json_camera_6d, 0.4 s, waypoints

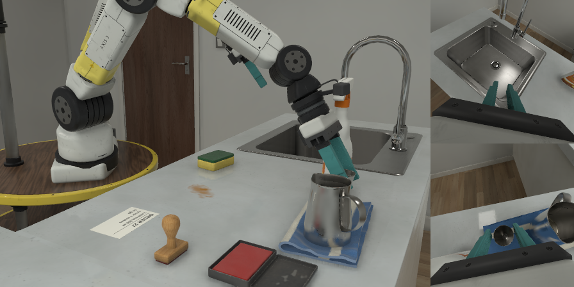R 272 74 860, 45 89 -2, -48 22 -85, 56. L 153 -199 1376, 57 80 18, -7 26 -96, 24. Camera 378, 0 -97 -26
{"right": {"position": [0.272, 0.074, 0.860], "rotation": [0.749, -0.395, -0.532, -0.483, 0.225, -0.846], "gripper": 0.056}, "left": {"position": [0.153, -0.199, 1.376], "rotation": [0.819, -0.537, -0.203, -0.069, 0.260, -0.963], "gripper": 0.024}}

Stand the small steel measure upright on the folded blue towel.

{"right": {"position": [0.270, 0.068, 0.859], "rotation": [0.748, -0.395, -0.533, -0.483, 0.226, -0.846], "gripper": 0.072}, "left": {"position": [0.153, -0.199, 1.376], "rotation": [0.819, -0.537, -0.203, -0.068, 0.260, -0.963], "gripper": 0.024}}
